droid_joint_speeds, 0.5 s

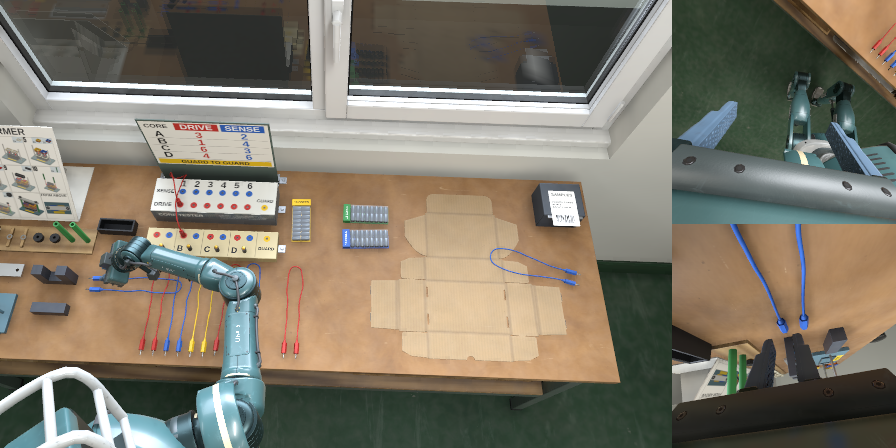R joints 77 18 -91 68 -82 42 -28, 597 38 816, 24 61 -75, -94 35 -2, 23. L joints 18 127 25 130 -35 96 -135, 226 271 1116, 0 0 -100, 0 -100 0, 110. Torso joints 314. Base. Camera -117 -360 2196, 42 -16 -89, -34 -94 1

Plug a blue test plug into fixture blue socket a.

[-0.06, -0.12, 0.05, -0.19, 0.07, 0.02, -0.16, 0.80, 0.00, 0.00, 0.00, 0.00, 0.00, 0.00, 0.00, 0.00, 0.000, 0.000, 0.000, 0.000]
